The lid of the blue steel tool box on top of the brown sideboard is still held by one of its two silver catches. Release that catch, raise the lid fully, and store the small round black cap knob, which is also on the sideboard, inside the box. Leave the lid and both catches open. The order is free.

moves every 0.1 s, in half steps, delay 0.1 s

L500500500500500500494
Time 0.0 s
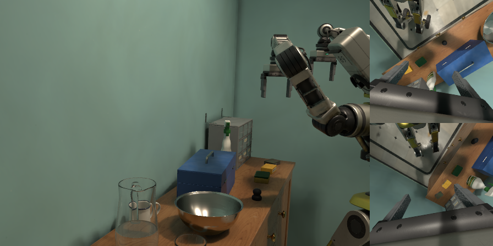C509 R653511666500600500407500463110e720478650 L592528621500600500407500464110e585492552

L490506500500496500500
L472516497498490498486
L448528496498484498500
L424540495498476498485
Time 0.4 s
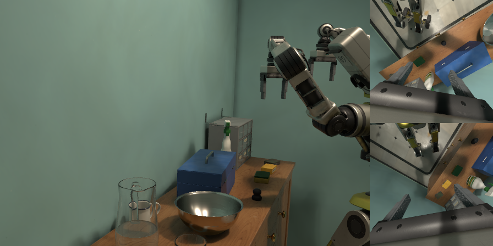C509 R653511666500600500407500463110e720478650 L586531621501600499410500457090e583495551

L412546494498472498500e474530497
L410548494496470496486
L410546494496470498500
L410548494498472498486
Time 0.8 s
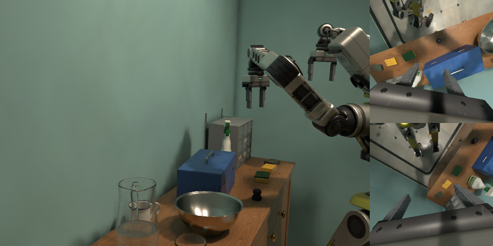C509 R653511666500600500407500463110e720478650 L567541619504600497421501439061e577502551

L410548494498472498500
L410548494496470498486e481516515
L410548494496470498500e483512521
L408546494498470498486
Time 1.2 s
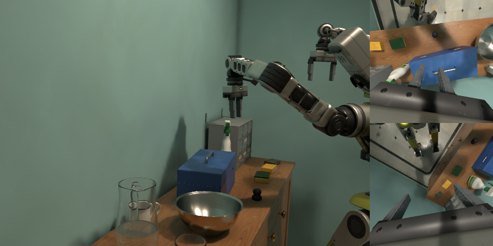C509 R653511666500600500407500463110e720478650 L550551618507600496434502425033e573506553

L408548496498470498500
L408548496496470500489
L412546496496472500500
L414544495498472498494
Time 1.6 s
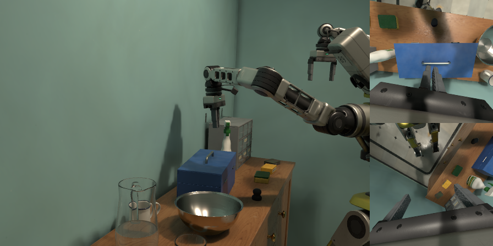C509 R653511666500600500407500463110e720478650 L530561617510599496453501412006e568510560

L426538497500476498500
L448526500500484500500
L472512501500492502500
L490502502500496502500
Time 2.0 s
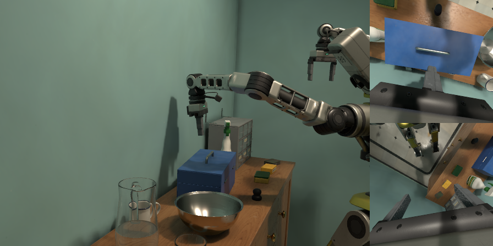C509 R653511666500600500407500463110e720478650 L516568616513599496467501406000e564514571

hold
hold
L498502498
L486514487500498502500
L475528473502494506500
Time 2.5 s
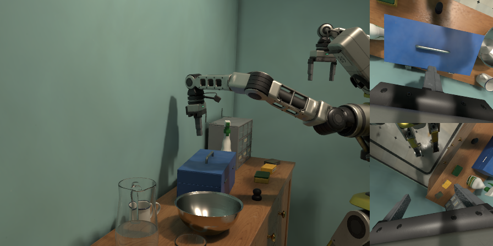C509 R653511666500600500407500463110e720478650 L516569616512599496468500405000e564514570

L460546456504488510500
L446558442503486514500
L441564436503484514500
L442564438503484514500
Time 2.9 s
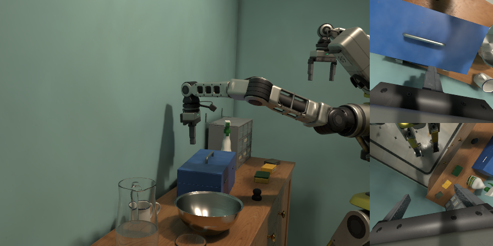C509 R653511666500600500407500463110e720478650 L506579605504600500477500403000e562522563

L448564444501486514500
L458562454502488512500
L475558473
L488554490
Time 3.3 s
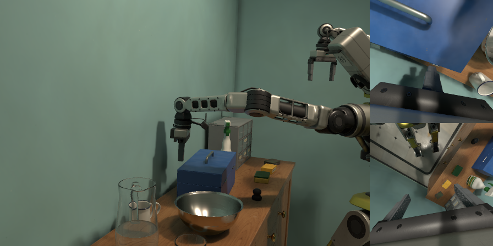C509 R653511666500600500407500463110e720478650 L496592595496600501486501401000e561529559

L494542500500498502500
L492528502
L484516503
L480522505
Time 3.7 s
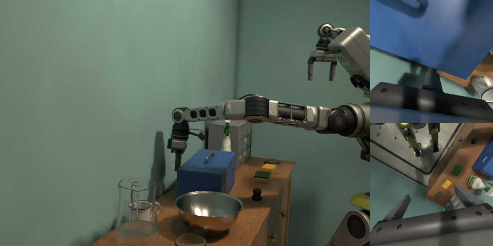C509 R653511666500600500407500463110e720478650 L494600594494600502487501401000e560534561

L480532505
L486540501
L500548498
L504542500
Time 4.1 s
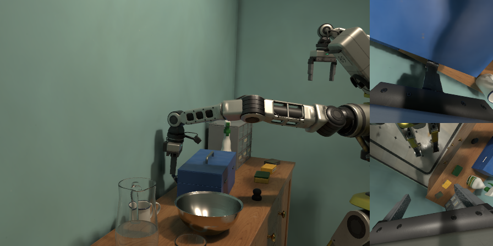C509 R653511666500600500407500463110e720478650 L490606595494600502487501401000e558535568

L504528502
L502516500
L500508500
hold
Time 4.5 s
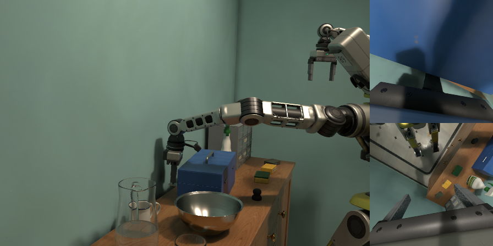C509 R653511666500600500407500463110e720478650 L490612595494600502487501401000e558536568

hold
hold
L502482500
L504464504500502500516
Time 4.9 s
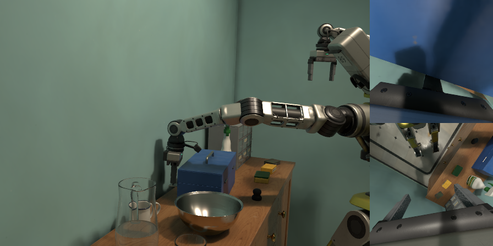C509 R653511666500600500407500463110e720478650 L490612595494600502487501401000e558536568

L507448522500506500500
L510442544498508500540
L523448563498510500532
L535458573500512500534
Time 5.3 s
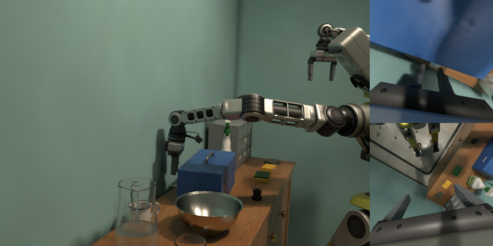C509 R653511666500600500407500463110e720478650 L492602600494600502484501401043e559532568

L539464576500512500500
L535466571500512500511
L528476553500508500500
L519486533500506500500
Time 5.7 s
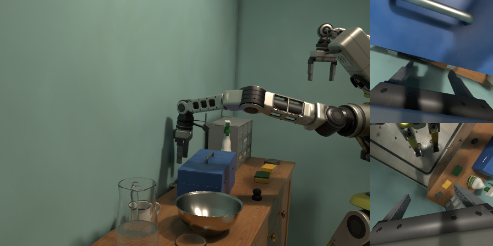C509 R653511666500600500407500463110e720478650 L500593617494600502474500403088e560524573

L507492516
L502498506
hold
hold
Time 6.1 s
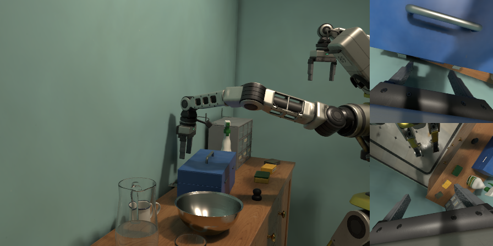C509 R653511666500600500407500463110e720478650 L502591620494600502472500404088e560524574

L506512500500500498500
L510524502498502496500
L508532502
L504534500
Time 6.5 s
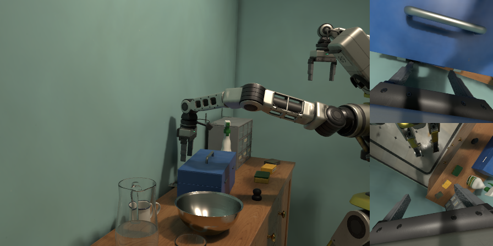C509 R653511666500600500407500463110e720478650 L503595621496600501471500404088e560524574

L502530498
L502520498
L500510500
L500504500
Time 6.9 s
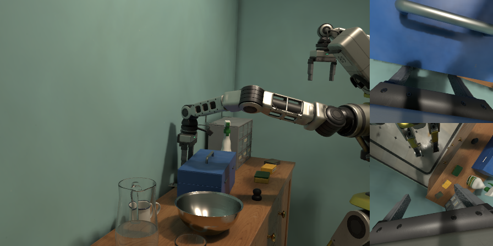C509 R653511666500600500407500463110e720478650 L504600621496600501471500404088e559526575

hold
L500500500500500500479
hold
hold
hold
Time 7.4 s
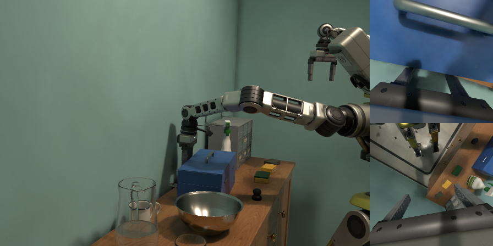C509 R653511666500600500407500463110e720478650 L504601620496600501471500404069e559526575

hold
L502498502500500500496
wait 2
L504488502
L506474500
L512454498502500500500
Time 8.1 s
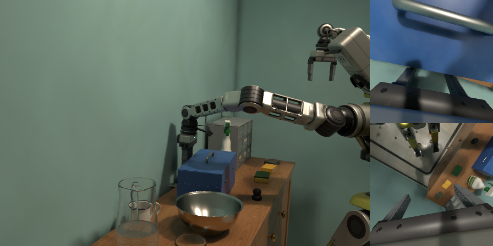C509 R653511666500600500407500463110e720478650 L504599620495600501472499404070e559525574

L518438497
L528428495
L536424491
L546424490502500500500e514488449
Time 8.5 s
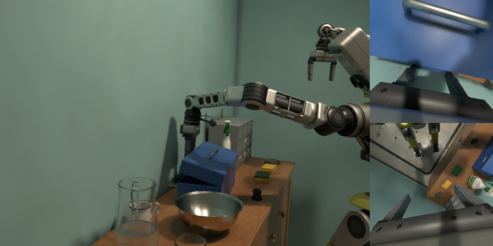C509 R653511666500600500407500463110e720478650 L508586619495600501472500404070e562521566

L553428486
L561434484500500500500
L567440483500500500500
L575448481500500500500
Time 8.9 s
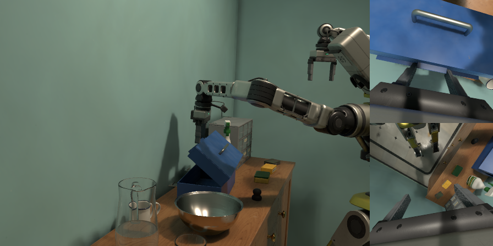C509 R653511666500600500407500463110e720478650 L518573616493600502472500404070e565519557

L579456479
L583466477500502500500
L583474477e542470452
L585484477500500500500
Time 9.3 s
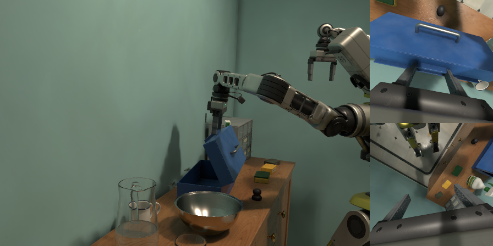C509 R653511666500600500407500463110e720478650 L537563611492600502472500404070e574513544

L583492477
L577502479
L569508481500500500500
L557510484
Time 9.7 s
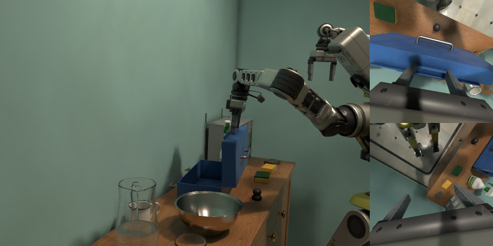C509 R653511666500600500407500463110e720478651 L552562606491600502472500404070e580510537

L545510488
L530508491
L518506495
hold
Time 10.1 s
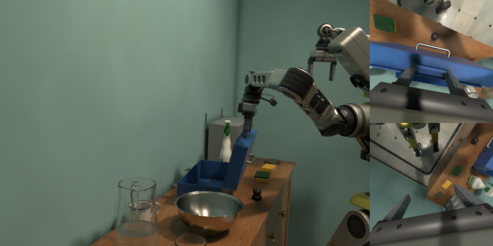C509 R653511666500600500407500463110e720478650 L562565603491600502472500404070e585509532

L502496500
L502496500
hold
L502498500500500500514
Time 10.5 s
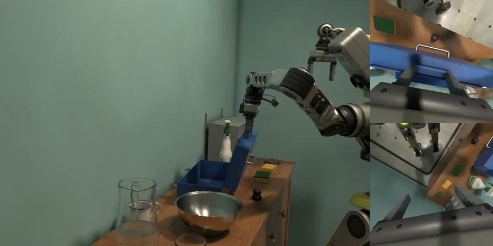C509 R653511666500600500407500463110e720478650 L563565603491600502472500404070e585509532

hold
L500498500
hold
hold
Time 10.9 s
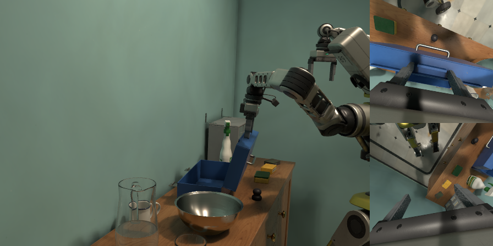C509 R653511666500600500407500463110e720478650 L563565603491600502472500404084e585509532

hold
hold
R500490500e500490500 L500490500e504488498
R500474500e500474500 L500474500e504472498
R500460500e498462500 L500460500e502460498
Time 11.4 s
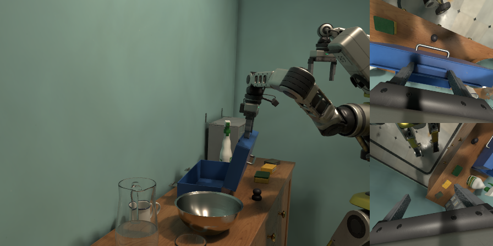C509 R653509666500600500407500463110e720476650 L563563603491600502472500404084e586506532

R500450500e496458498 L500450500e502458500
R500450500e496460498 L500450500e502458498
R500458500e500460500 L500458500e502460498
R500460500e500460502 L500462500e500460498
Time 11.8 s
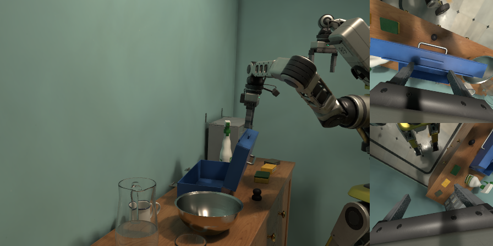C509 R653499666500600500407500463110e719467650 L563553603491600502472500404084e586497532

R500466500e502460502 L500466500e500462498
R500480500e506464502 L500478500e498468498
hold
hold
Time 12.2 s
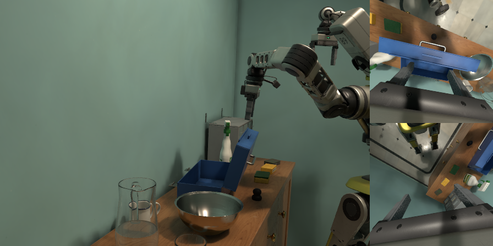C509 R653493666500600500407500463110e720460651 L563547603491600502472500404084e586491532

hold
hold
hold
L512514490500502494497
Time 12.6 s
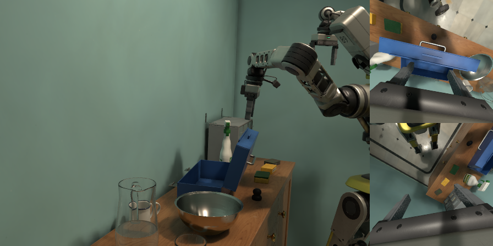C509 R653493666500600500407500463110e720460650 L563547603491600502472500404084e586491532

L527532477501504486491
L544552462503506478500
L556566450503508472494
L558574448505512472500
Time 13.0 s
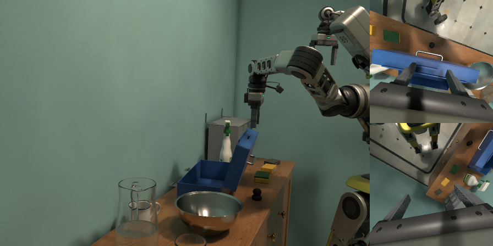C509 R653493666500600500407500463110e720460650 L570556597504600504469505405069e589493528

L554578452507516476494
L548582458511522482500
L544586462513526486495
L535590469514526491500
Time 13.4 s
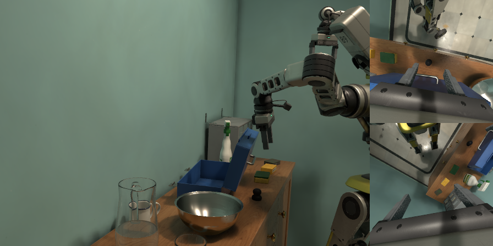C509 R653493666500600500407500463110e720460651 L582576586522597510455519413058e598500518

L525592477516526497500
L512596490518526505500
L502596502520524513500
L492588512519520521500
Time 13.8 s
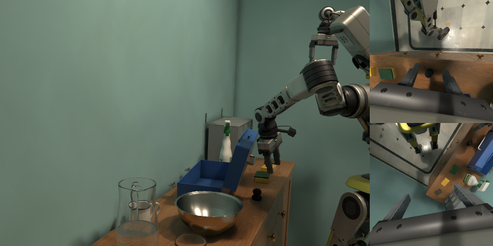C509 R653493666500600500407500463110e720460650 L586597584523596519439529426058e595505518

L483576517519516525500
L481554519519512527500e484524503
L481532521519510529500
L481516523519510531500e502512496
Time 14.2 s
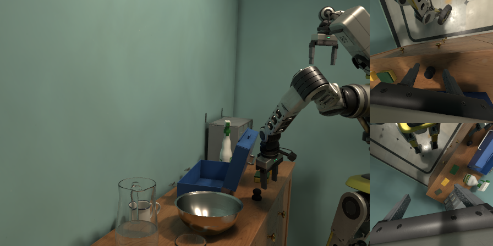C509 R653493666500600500407500463110e720460650 L582610588506595531426525437058e591510518

L479510523519508531500e506512492
L479508521521508529500e517524485
L481506521519508529500e525536477
L485504515515506523500e527538479
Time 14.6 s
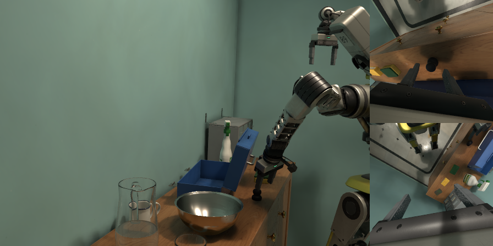C509 R653493666500600500407500463110e720460650 L578612592490590544419518445058e593513517

L490502512509504514500
hold
hold
L500500500500500500500
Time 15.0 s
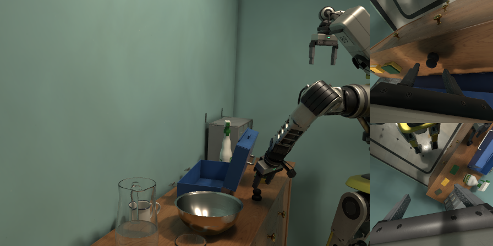C509 R653493666500600500407500463110e720460650 L577612595484586549416514448058e597519513

L500500500
L500502500
L496514506
L493526516
L491538522
L491542524
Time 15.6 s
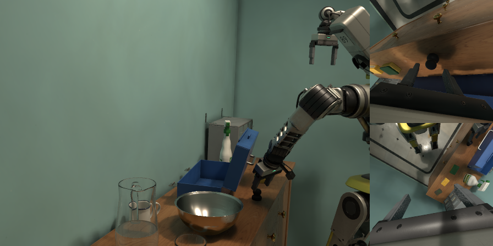C509 R653493666500600500407500463110e720460650 L576616597484585549416514448058e594526515

L493534520
L497522514
L498510506
L500504502
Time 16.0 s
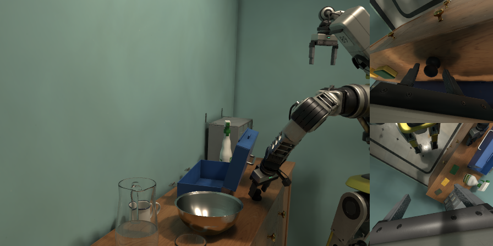C509 R653493666500600500407500463110e720460650 L574623601484586549416514448058e591532517

hold
L500500500500500502469
hold
hold
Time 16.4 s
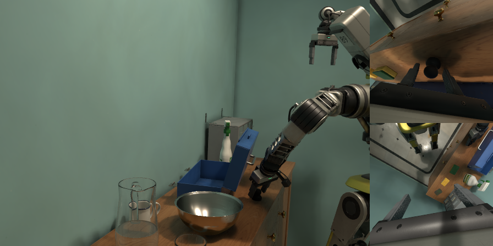C509 R653493666500600500407500463110e720460650 L574623601483585549416513448053e591533517

hold
hold
hold
L502488492
L503474478502498498500
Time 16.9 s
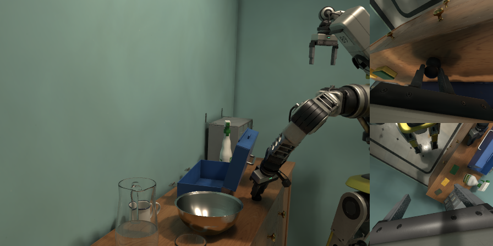C509 R653493666500600500407500463110e720460650 L574623601483585549416513448032e591533516

L496466450504492496500
L487462423508486494500
L482460409510482494500
L480460405510480494500
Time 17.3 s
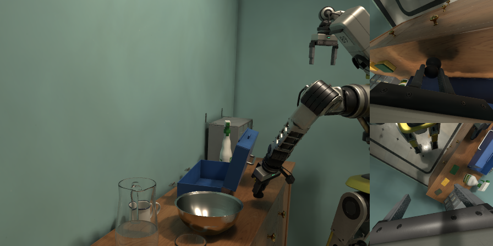C509 R653493666500600500407500463110e720460650 L573615588482584551421518442032e597519513

L478458405510480494500
L476458407510480492500
L472460411510482492500e474422557
L467462419508486492500e457440566
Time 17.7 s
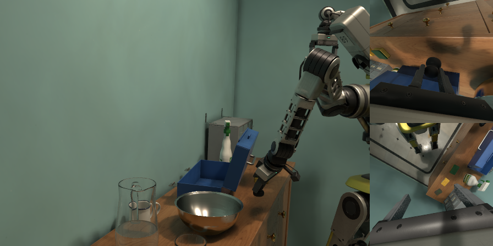C509 R653493666500600500407500463110e720460650 L567605565478581555432528432032e597491523

L455460428506488492500e451458566
L442460440504492492500
L430460453502496492500
L423460467502500492500
